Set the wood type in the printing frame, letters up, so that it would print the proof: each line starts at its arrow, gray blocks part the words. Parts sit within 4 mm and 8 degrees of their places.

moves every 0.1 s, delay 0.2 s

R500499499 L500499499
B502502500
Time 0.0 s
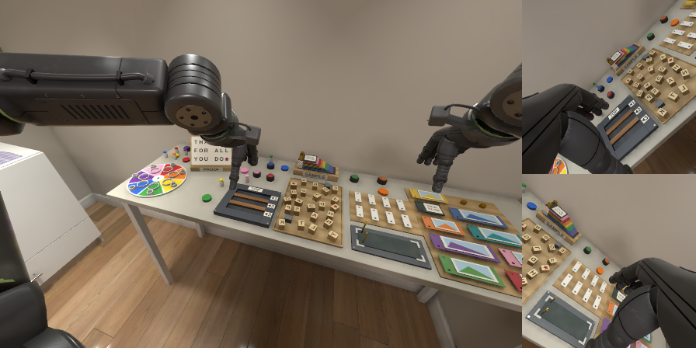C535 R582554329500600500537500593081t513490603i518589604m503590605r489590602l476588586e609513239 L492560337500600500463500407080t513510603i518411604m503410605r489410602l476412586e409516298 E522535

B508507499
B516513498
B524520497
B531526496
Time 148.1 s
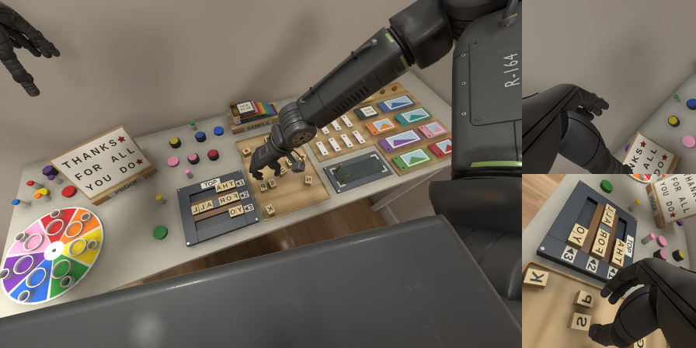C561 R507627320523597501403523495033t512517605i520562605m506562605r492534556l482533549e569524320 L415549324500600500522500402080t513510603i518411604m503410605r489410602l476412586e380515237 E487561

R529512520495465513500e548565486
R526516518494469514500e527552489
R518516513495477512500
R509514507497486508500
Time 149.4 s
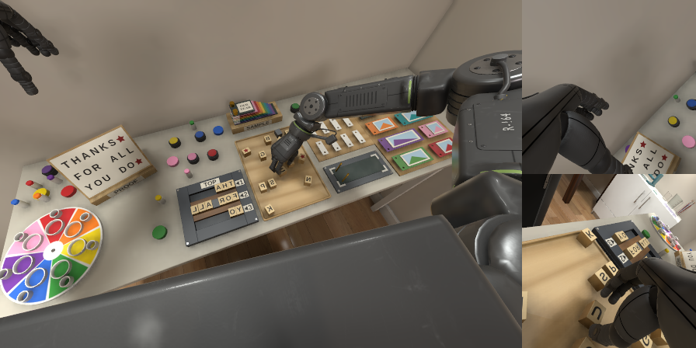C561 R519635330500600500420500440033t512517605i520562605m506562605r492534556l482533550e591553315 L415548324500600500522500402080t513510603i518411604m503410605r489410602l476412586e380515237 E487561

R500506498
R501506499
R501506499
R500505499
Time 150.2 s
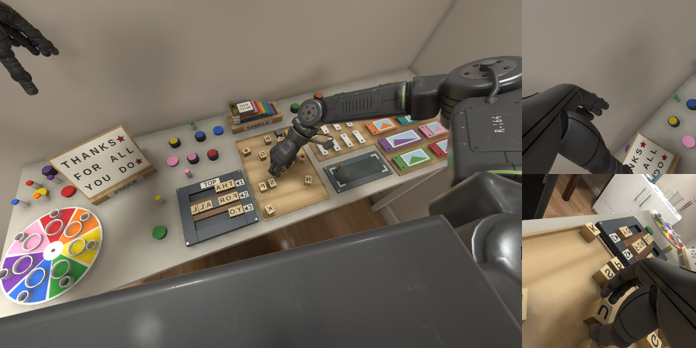C561 R518639329500600500419500441033t512517605i520562605m506562605r492534556l482533550e590556315 L415548324500600500522500402080t513510603i518411604m503410605r489410602l476412586e380515237 E487561

Rt500505500i500495500m500495500
R501500500t500505500
R501499500t500505500i500495500m500495500
R501493499i500499500m500499500
R501486499t501508498i499497499m500497499r500500498l500500499
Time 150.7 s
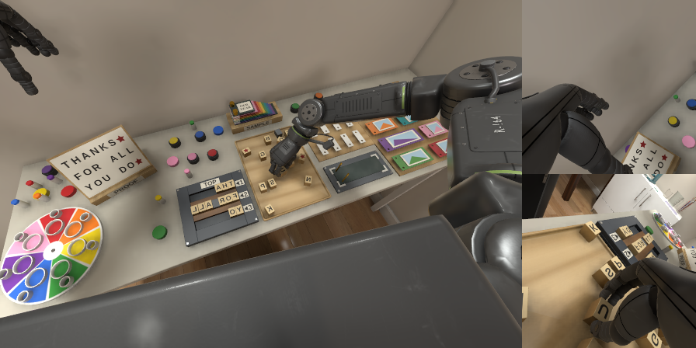C561 R518639330500600500419500441024t512521605i520557605m506558605r492534556l482533550e590556315 L415548324500600500522500402080t513510603i518411604m503410605r489410602l476412586e380515237 E487561

R500476499t501512496i499495498m499496498l500500498
R499470497500499500500r500500497l501500498e504482499
R494469493500494500500t501512497i500493499m499494498l501501498
R486473487499488500500r500500498l501501498
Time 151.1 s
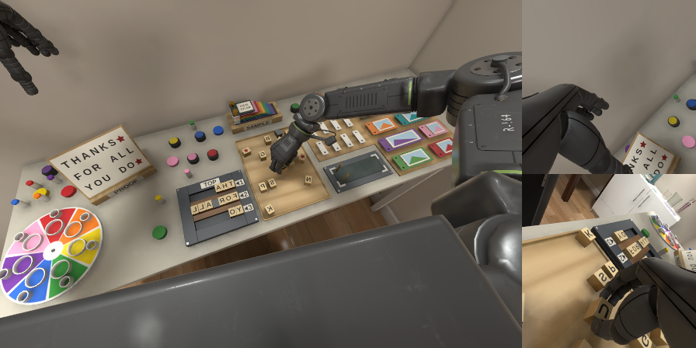C561 R518634330500600500419500441022t512523604i520557605m505557605r492534554l482533548e591554315 L415548324500600500522500402080t513510603i518411604m503410605r489410602l476412586e380515237 E487561

R475482478499479500500r500500498
R465491470500471500500i499493498m500494498r500500498l500500498
R456497462500463500500e447502523
R451499457500458500500r500500498l500500498e435502523
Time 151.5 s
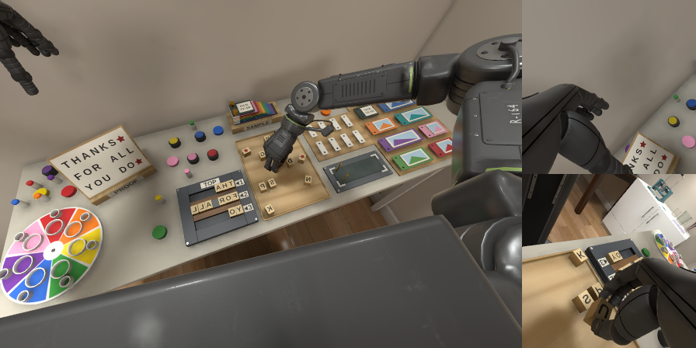C561 R512625325500600500431500427022t512522604i520556606m505557605r492534552l482534546e589549316 L415548324500600500522500402080t513510603i518411604m503410605r489410602l476412586e380515237 E487561

R449500454500456500500e426506519
R449501454500456500500e420508513 Le500501502
R450505455500457500500r500501498l500501499e418511505
R454510458500460500500e422513498
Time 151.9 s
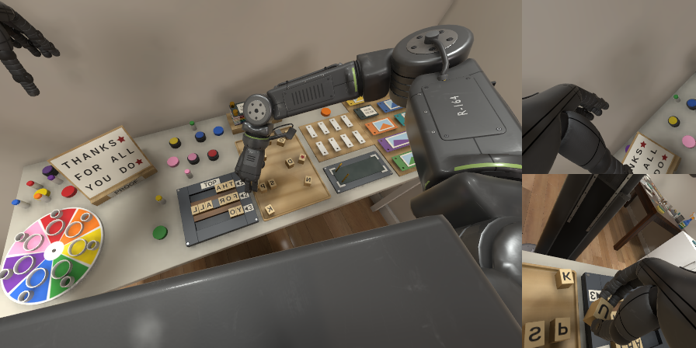C561 R495626309500600500477500403022t512522604i520556605m505557605r492534550l482534544e567551324 L415549324500600500522500402080t513510603i518411604m503410605r489410602l476412586e380516237 E487561

R462513466500467501500e432516492
R472515474500475501500e449515490
R484512484500485501500
R493510491500492500500r500501499l500500499
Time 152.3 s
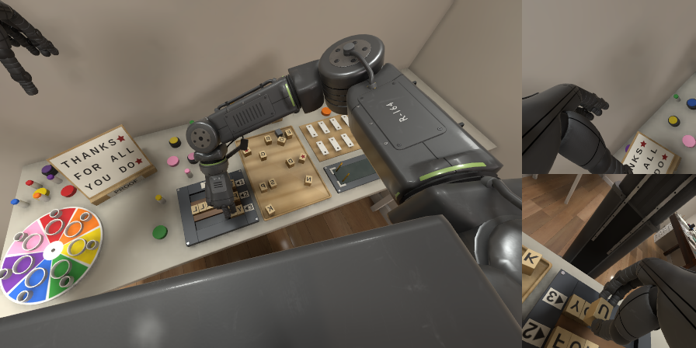C561 R479629296501600500524500403022t512522604i520556605m505557605r492535548l482535543e540554325 L415549324500600500522500402080t513510603i518411604m503410605r489410602l476412586e381516237 E487561

hold
hold
R501500499
hold
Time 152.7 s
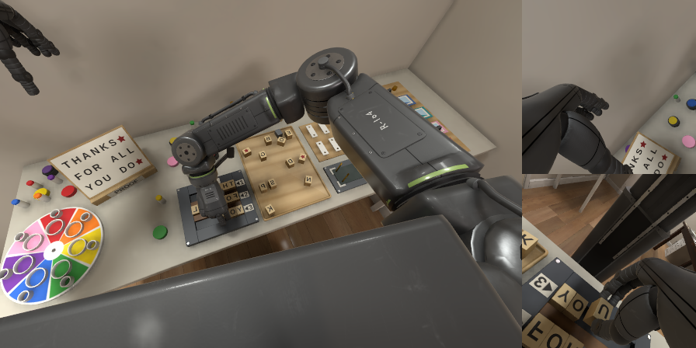C561 R476632293501600500534500406022t512522604i520556605m505557605r492535547l482535543e531557322 L415549324500600500522500402080t513510603i518411604m503410605r489410602l476412586e380515237 E487561

hold
R501501499
R501503499500501500500
R501505499
R502506500
R503506500
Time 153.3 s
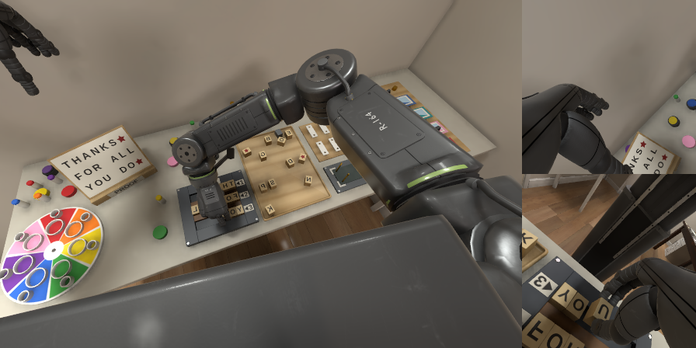C561 R476633293501600500533500406022t512522604i520556605m505557605r492535547l482535542e531558322 L415549324500600500522500402080t513510603i518411604m503410605r489410602l476412586e380515237 E487561

R503506500
R502505500
R502505500
R502505500
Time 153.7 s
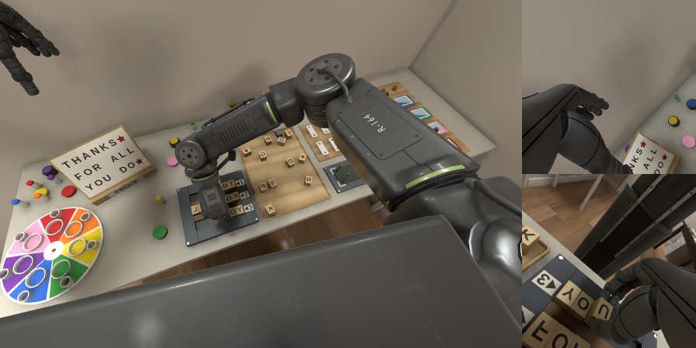C561 R476635293501600500533500406022t512522604i520556605m505557605r492535547l482535542e531559322 L415549324500600500522500402080t513510603i518411604m503410605r489410602l476412586e380515237 E487561

R502506499
R502506499
R502505499
hold
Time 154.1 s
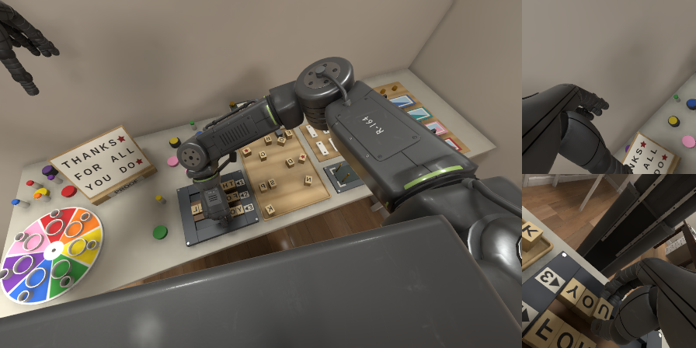C561 R476638293501600500533500406022t512522604i520556605m505557605r492535547l482535542e531561322 L415549324500600500522500402080t513510603i518411604m503410605r489410602l476412586e380515237 E487561

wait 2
R501500500t500508498i499496499m500496499
Rt500502500i500499500m500499500
Rt500499500i500501500m500501500
R501499499t500499500i500501500m500501500
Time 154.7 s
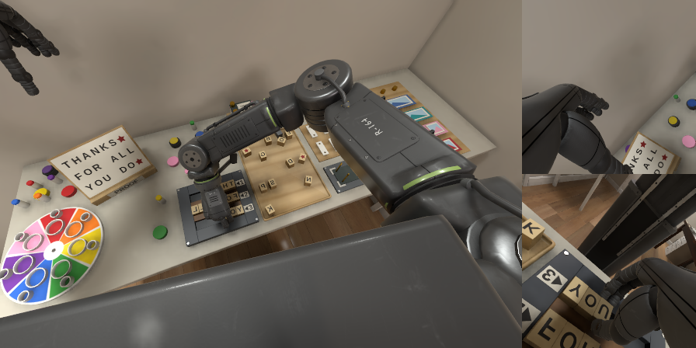C561 R476639293501600500533500406022t512522604i520556605m505557605r492535547l482535542e531562322 L415549324500600500522500402080t513510603i518411604m503410605r489410602l476412586e380515237 E487561

R501494499t500498500i500502500m500502500
R502487499t500498500i500503500m500503500
R502479501500501500500t500497500i500503500m500503500e503486503
R503473503500502500500i500503500r500499502l500499501e506481504
R507472511500506500500r500499505l500498504
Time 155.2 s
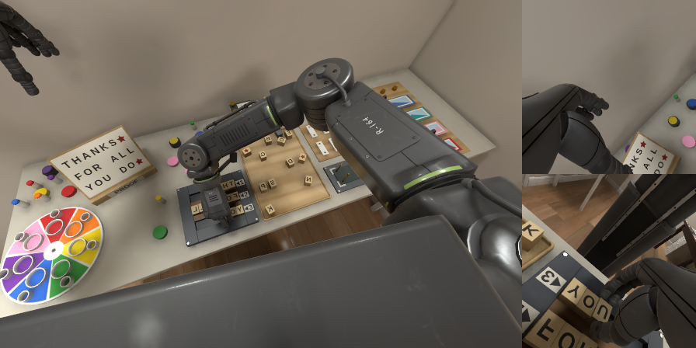C561 R477637293501600500533500406027t512519605i520559605m505559605r492535547l482535542e531561322 L415549324500600500522500402080t513510603i518411604m503410605r489410602l476412586e380515237 E487561

R513475521500512500500t501499500m500501500r500499505l500499503
R521484535500519500500l500500504
R527492546500525500500l501500503e541488507
R531497556500530500500r500500502l501499503e544486504
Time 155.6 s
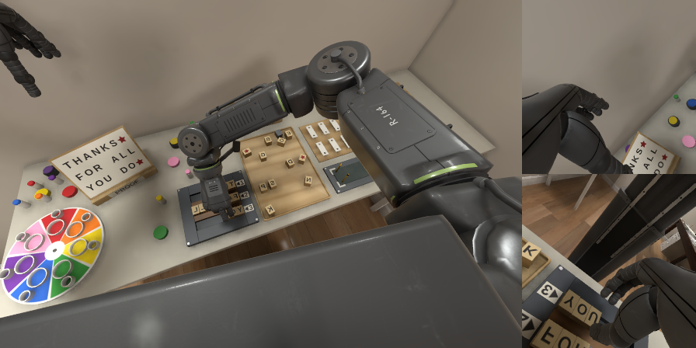C561 R479628297501600500526500403031t512517604i520562605m505561605r492534551l482533545e537555324 L415550324500600500522500402080t513510603i518411604m503410605r489410602l476412586e380516237 E487561

R533499560500532500500l500500501e544489502 Le500500501
R535499562500533500500l500500501e544497499
R535501562501534500500r500500502l500500501e541504497
R535499563501534500500
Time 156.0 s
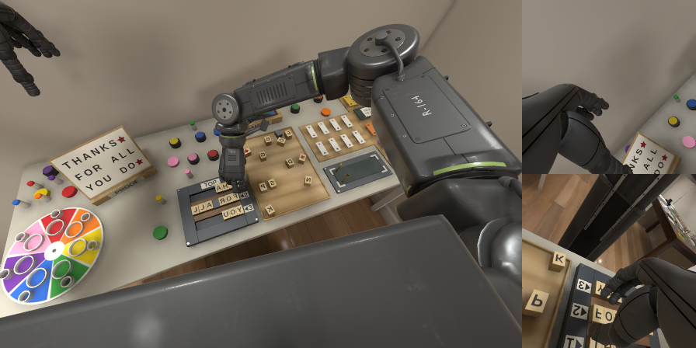C561 R488626316500600500492500400032t513517604i520562605m505562605r492534553l482533548e552551326 L415549324500600500522500402080t513510603i518411604m503410605r489410602l476412586e380516237 E487561

R535500563501534500500
R536501562500534500500l500500501
R535502562501533500500
R533508559501532500500e508511497
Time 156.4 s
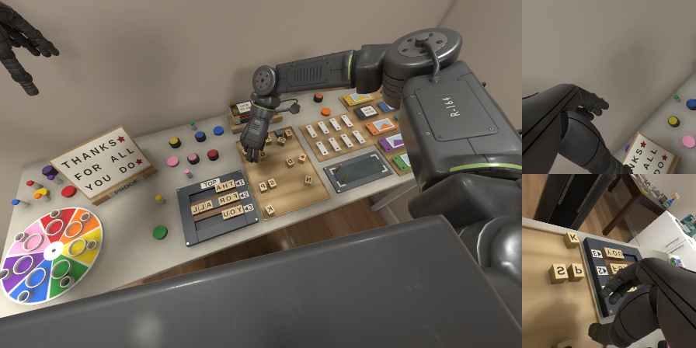C561 R501626339500600499451500413032t513517604i520562605m505562605r492534555l482533549e566552324 L415549324500600500522500402080t513510603i518411604m503410605r489410602l476412586e380516237 E487561

R531513555501530500500e499512499
R525518545501525500500e493516500
R519519534501519499500
R511517520501511499500
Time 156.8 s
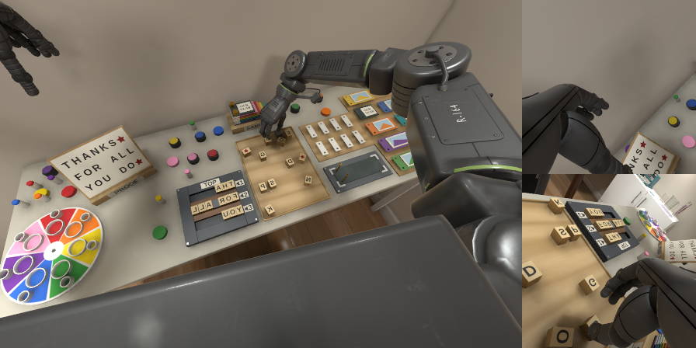C561 R513628361500600499420499439032t513517604i520562605m505562605r492534555l482533550e570556323 L415549324500600500522500402080t513510603i518411604m503410605r489410602l476412586e380516237 E487561

R505512510501506500500
R501507503501502500500
hold
R500501498
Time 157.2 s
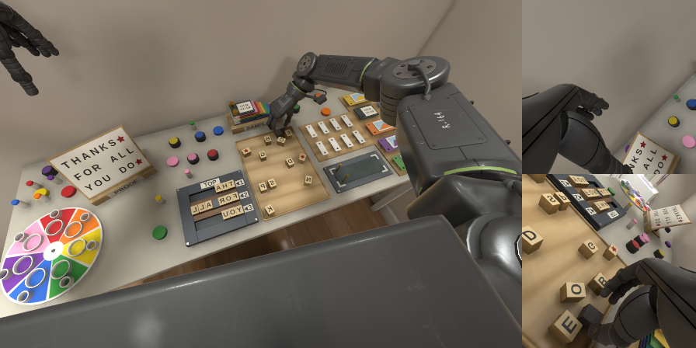C561 R518634370500600499411500455032t513517604i520562605m505562605r492534555l482533550e568561323 L415549324500600500522500402080t513510603i518411604m503410605r489410602l476412586e380515236 E487561

hold
hold
hold
hold
R500500499
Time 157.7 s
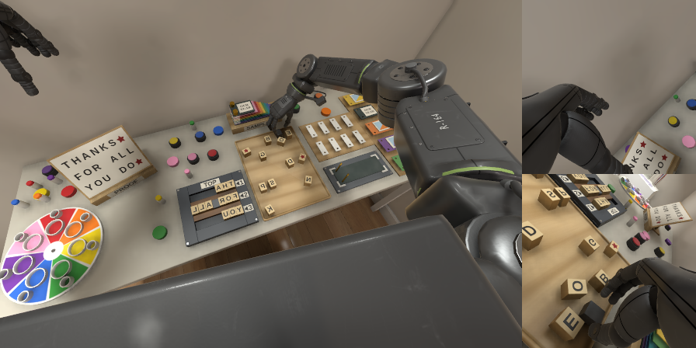C561 R518635371500600500411500455032t513517604i520562605m505562605r492534555l482533550e567562323 L415549324500600500522500402080t513510603i518411604m503410605r489410602l476412586e380516237 E487561

R499502498
R499504498500501500500
R500505498
R500506499
R500506499
R500506499
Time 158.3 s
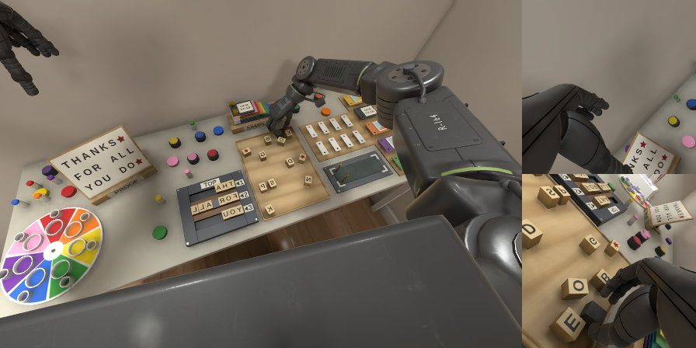C561 R518637370500600500410500456032t513517604i520562605m505562605r492534555l482533550e567562323 L415549324500600500522500402080t513510603i518411604m503410605r489410602l476412586e380515237 E487561

R501506499
R501505499
hold
hold
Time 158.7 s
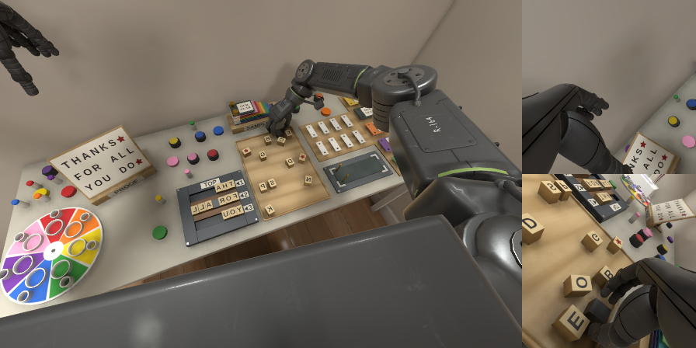C561 R518639370500600500410500456032t513517604i520562605m505562605r492534555l482533550e566564323 L415549324500600500522500402080t513510603i518411604m503410605r489410602l476412586e380516237 E487561

hold
R500500498t500503500i500497500m500497500
Rt500508500i500495500m500492500
R500500498t500505500i500495500
Rt500505500i500494500
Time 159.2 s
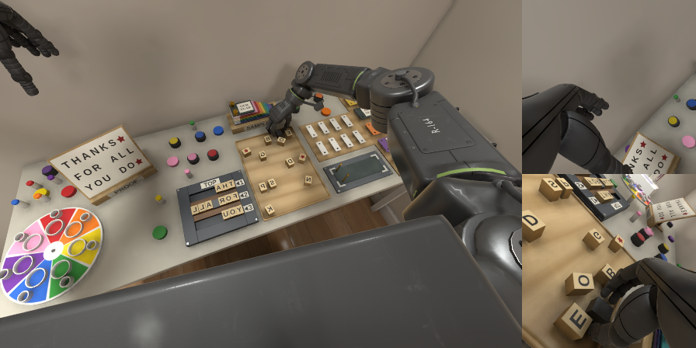C561 R518640370500600500410500456031t513517604i520561605m505561605r492534555l482533550e565565323 L415549324500600500522500402080t513510603i518411604m503410605r489410602l476412586e380516237 E487561

Rt500504500i500494500m500496500
R500498499
R500492499t500501499i500499499m500499499
R501484499t500506498i499498499m500497499r500500499l500500499
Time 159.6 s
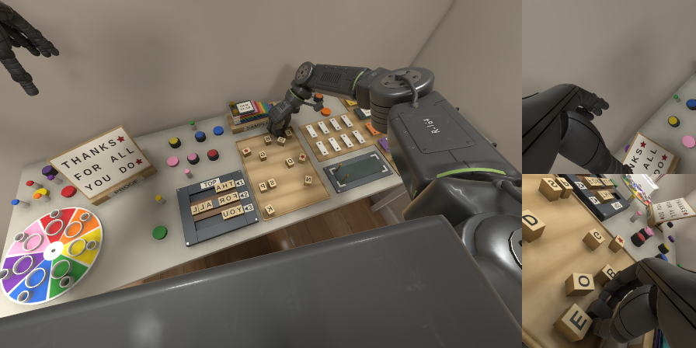C561 R517640370500600500410500456018t513523605i520555606m505554605r492534555l482533550e565565323 L415549324500600500522500402080t513510603i518411604m503410605r489410602l476412586e380516237 E487561

R501474498t501511497i499496499m500496498r500500497l501500498
R500467497t501512497i499495499m500495498e511478501
R496465491i499494498m500494498l501500498
R491469483t501511497i499493498r500500498l500500498
